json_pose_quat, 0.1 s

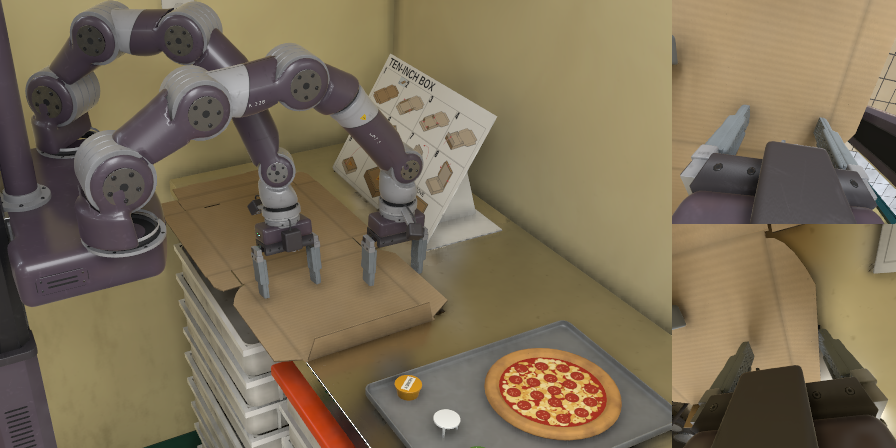R 544 -201 916, -4 -1 -100, 100 0 -4, 94. L 360 -137 907, 0 -19 -98, -100 0 0, 94. Base. Camera -162 -1365 1788, 39 78 -49, 89 -45 0
{"right": {"position": [0.544, -0.201, 0.916], "rotation": [0.011, -0.706, -0.708, 0.015], "gripper": 0.094}, "left": {"position": [0.360, -0.137, 0.907], "rotation": [0.068, 0.705, -0.703, 0.067], "gripper": 0.094}, "base": [0.000, 0.000, 0.000]}

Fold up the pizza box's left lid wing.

{"right": {"position": [0.533, -0.200, 0.922], "rotation": [0.025, -0.704, -0.709, 0.026], "gripper": 0.092}, "left": {"position": [0.363, -0.139, 0.898], "rotation": [0.074, 0.705, -0.702, 0.069]}}
